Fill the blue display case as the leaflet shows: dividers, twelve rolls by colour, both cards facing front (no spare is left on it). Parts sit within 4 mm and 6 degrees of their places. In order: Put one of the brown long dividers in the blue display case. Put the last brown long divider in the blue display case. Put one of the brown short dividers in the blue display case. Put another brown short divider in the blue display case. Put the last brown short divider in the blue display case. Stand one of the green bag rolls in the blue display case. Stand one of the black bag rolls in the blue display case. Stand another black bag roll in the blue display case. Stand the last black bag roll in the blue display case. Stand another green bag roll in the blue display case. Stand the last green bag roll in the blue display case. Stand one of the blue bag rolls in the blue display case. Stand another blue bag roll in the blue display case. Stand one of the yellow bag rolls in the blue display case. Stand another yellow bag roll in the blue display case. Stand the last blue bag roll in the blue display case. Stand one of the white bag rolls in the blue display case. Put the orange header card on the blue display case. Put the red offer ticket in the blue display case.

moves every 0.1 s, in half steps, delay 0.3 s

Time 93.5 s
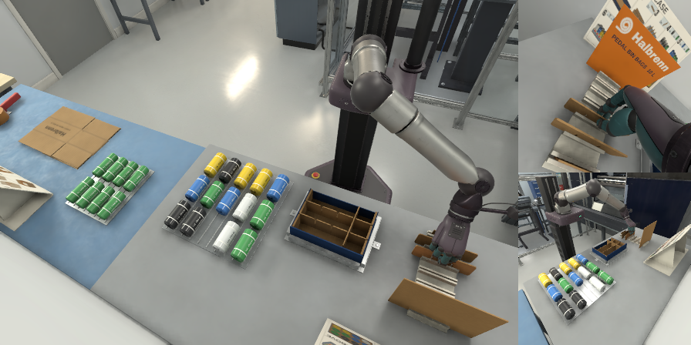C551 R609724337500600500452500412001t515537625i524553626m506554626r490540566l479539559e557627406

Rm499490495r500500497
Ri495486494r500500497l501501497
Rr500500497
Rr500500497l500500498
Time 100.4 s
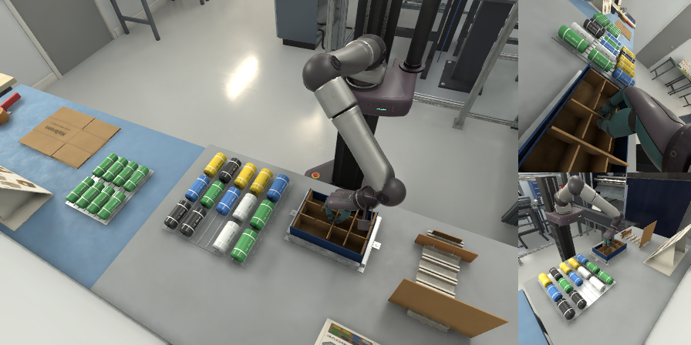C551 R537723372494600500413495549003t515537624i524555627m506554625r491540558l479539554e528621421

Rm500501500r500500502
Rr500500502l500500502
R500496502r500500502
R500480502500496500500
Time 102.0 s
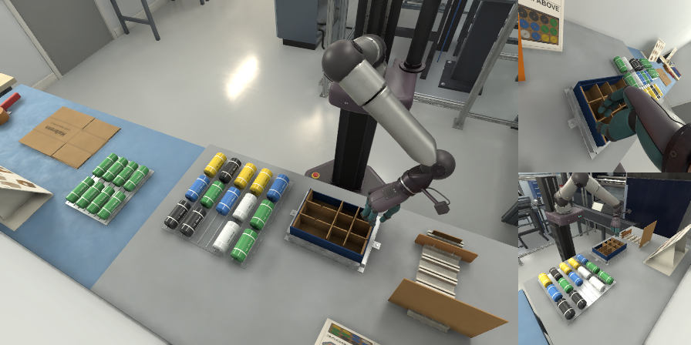C551 R572712360496600498404496473016t515531624i524562625m506563625r490540566l479539560e544613416

R641508456501428496500
R622504462501434496500
R599504471502442498500
R561510482500458498500
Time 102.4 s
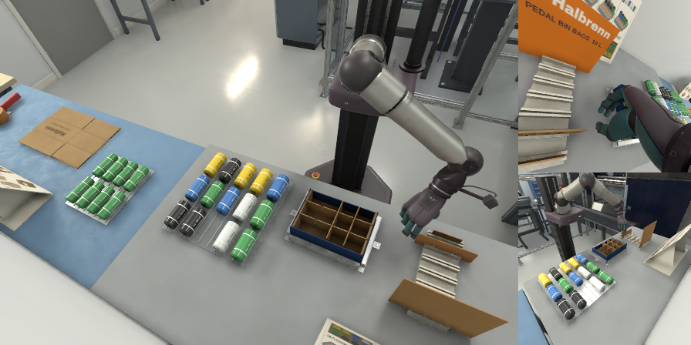C551 R598714352498600499425498434016t515531624i524562625m506563625r490540566l479539560e553617410

R529516492500474498500
R508514499
R500508502
hold
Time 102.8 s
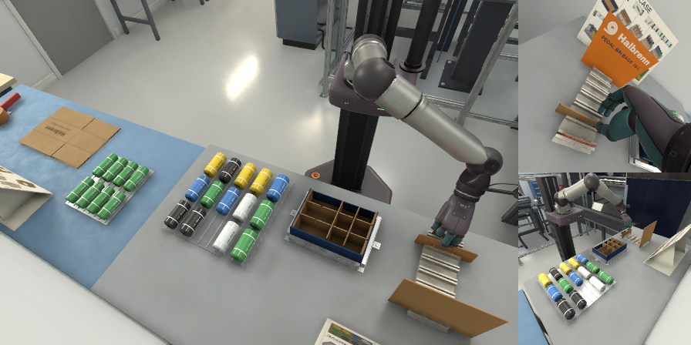C551 R614716347499600500450500413016t515531624i524562625m506563625r490540566l479539560e558620408

hold
hold
R498512502
R500526502
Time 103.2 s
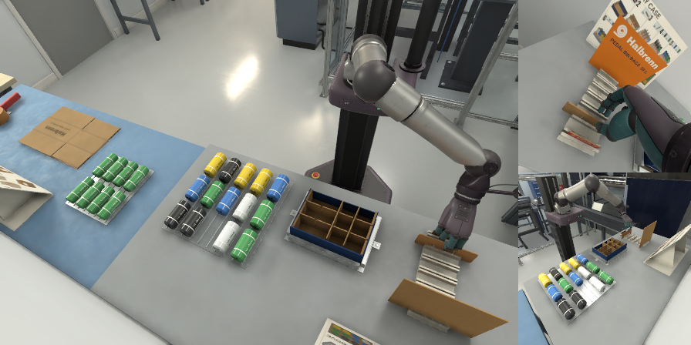C551 R615717347500600500453500412016t515531624i524562625m506563625r490540566l479539560e557621408

R500534502
R500530502
R498520502
hold
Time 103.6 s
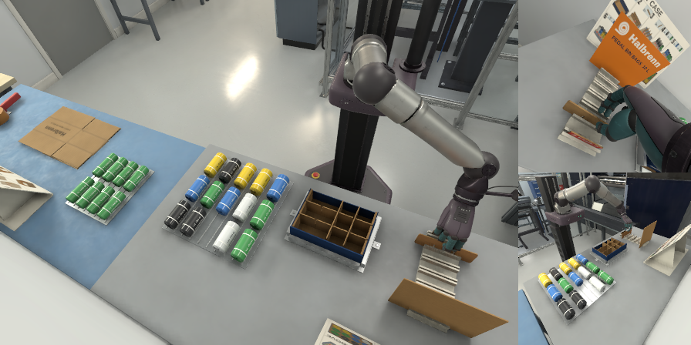C551 R615721347500600500452501412016t515531624i524562625m506563625r490540566l479539560e558623407

hold
hold
Rt500505500i500495500m500495500
hold
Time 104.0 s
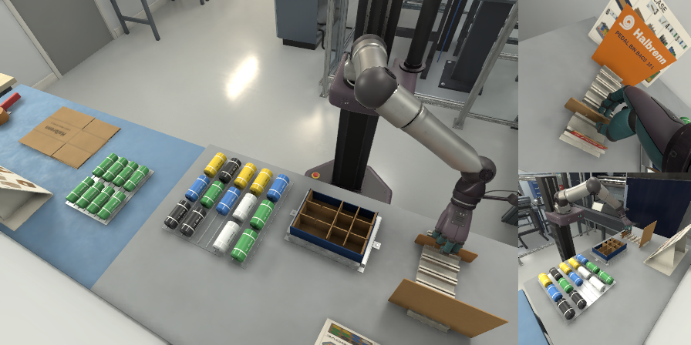C551 R615724347500600500452500412016t515531624i524562625m506563625r490540566l479539560e559624407

Ri500495500
Rt500504500i500494500m500495500
Rt500504500i500495500m500495500
Rt500504500i500494500m500495500
Rt500505500m500495500
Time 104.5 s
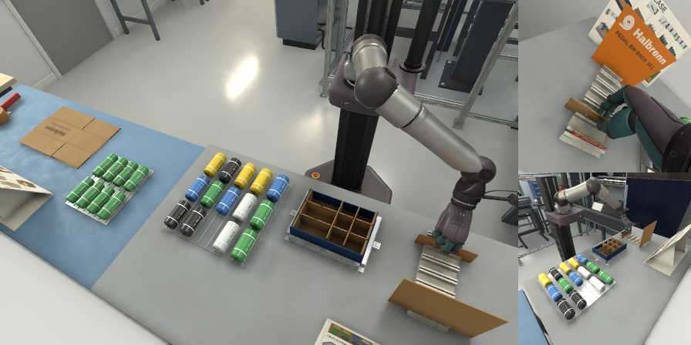C551 R615724347500600500452500412006t515536624i524557626m506557625r490540566l479539560e559624407

Rt500506498i499497499m500498499
Rt502515493i498493496m499495496r500501498l500500498
Rt503524489i497489495m499491494r500500497l501500497
Rt503524489i497488494m499489494
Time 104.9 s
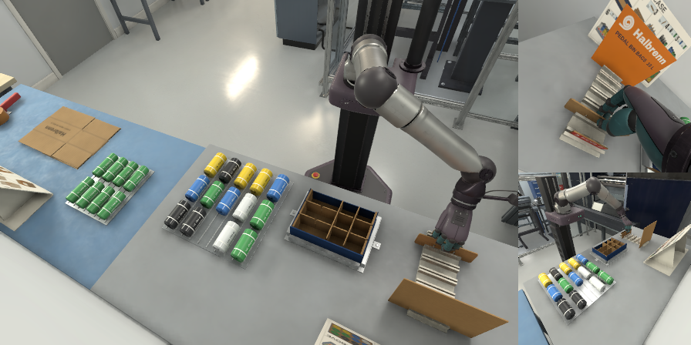C551 R615723347500600500452500412000t515538625i524553626m507553626r490540566l479539560e559624407

Rr500500497l501501497
Rl501499497
Ri497488495
hold
hold
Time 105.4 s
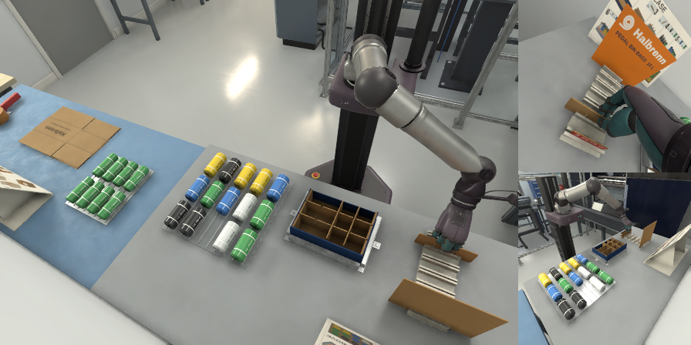C551 R615724347500600500452500412000t515540624i524552625m507553624r490540562l479539556e559624407

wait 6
R499478504
R495458505500502500500
R481440510500518498500
R457438517500534498500e478468517
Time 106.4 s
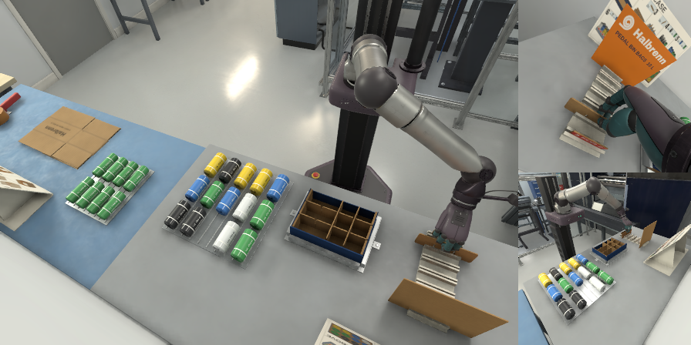C551 R615723347500600500452500412000t515540624i524552625m507553625r490540561l479538555e559624407

R422434528501554496500
R392434540501566496500
R366440551498572498500
R355452557498574500500
